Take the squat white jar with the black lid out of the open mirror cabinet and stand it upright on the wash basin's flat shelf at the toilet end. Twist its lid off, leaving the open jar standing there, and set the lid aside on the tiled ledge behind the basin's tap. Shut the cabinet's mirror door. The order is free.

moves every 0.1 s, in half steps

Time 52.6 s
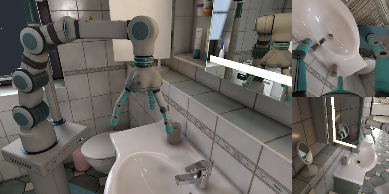C524 R497580388500600494430504571185t500394679i591553679m409553679e398519432

hold
R502496508496512498500
R508488521490528492500
R513482534485546486500
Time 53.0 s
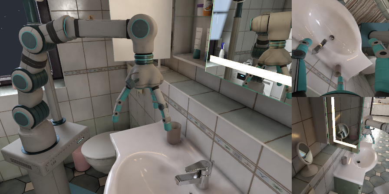C524 R498578391503599489442511580185t500394679i591553679m409553679e396519434

R518478543484560481500
R519476547482564478500
R519474547484564472500
R519474547490564467500
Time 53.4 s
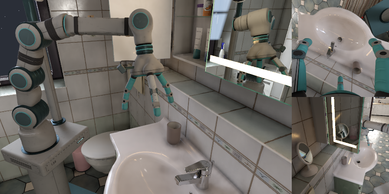C524 R503573401512596473490528595185t500394679i591553679m409553679e390516439

R519476547492562463500
R519476547495560461500
R517476548500558456500
R516476546505556453500
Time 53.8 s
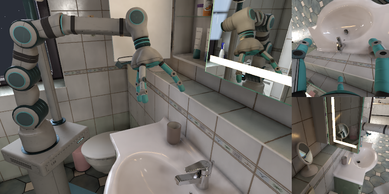C524 R507568409524590463536527589185t500394679i591553679m409553679e383515442

R518476545510554450500
R519476547514554450500
R519476547521550448500
R518476545527546447500
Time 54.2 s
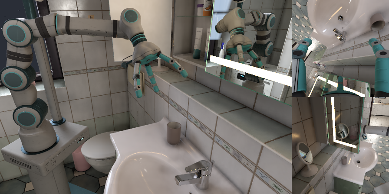C524 R512562421543580459577491563185t500394679i591553679m409553679e375513443

R518474545531546447500
R519474547537544448500
R519474547543542447500
R520472549550540447500
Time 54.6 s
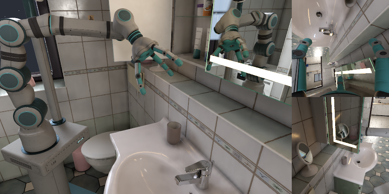C524 R517556432560571464580445525185t500394679i591553679m409553679e368513442

R521472551559538451500
R522468552567536451500
R524468556577536457500
R526468556585534464500
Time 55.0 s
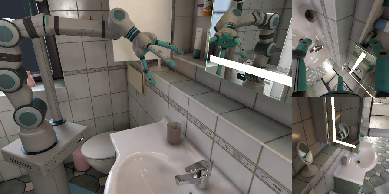C524 R522549445575563480555424467185t500394679i591553679m409553679e364513441

R526466556590532472500
R525468555590528479500
R524472544573522487500
R522480529553514495500
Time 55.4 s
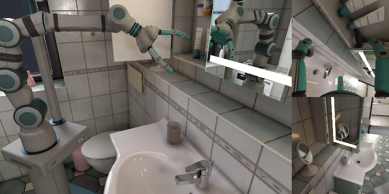C524 R528542456581558501534453419185t500394679i591553679m409553679e364513441

R517490513528506497500
R511496503
R506500499
hold
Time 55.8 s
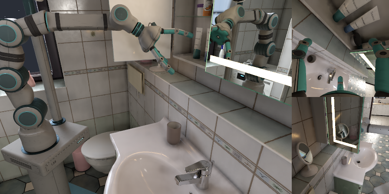C524 R530542457582557504533459415185t500394679i591553679m409553679e366513441

hold
R503502501
R516510500500504500500
R536524498500510500500
R562540496500516500500
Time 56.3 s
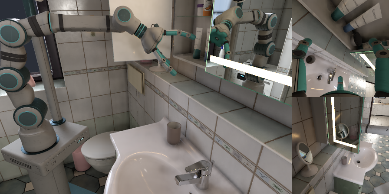C524 R534544457582557501530459414185t500394679i591553679m409553679e370514442

R583552495500520500500
R589554494499518498500
R588544492499514498500
R578536491
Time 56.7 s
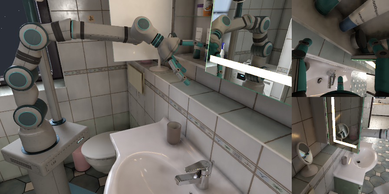C524 R551554455581558491520459411185t500394679i591553679m409553679e389518448

R564534490
R538528494
R514524496
R502512499
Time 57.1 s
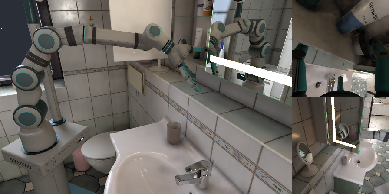C524 R562561454581558490518459410185t500394679i592553678m409553679e398522449

hold
hold
Ri496498502
R498502501
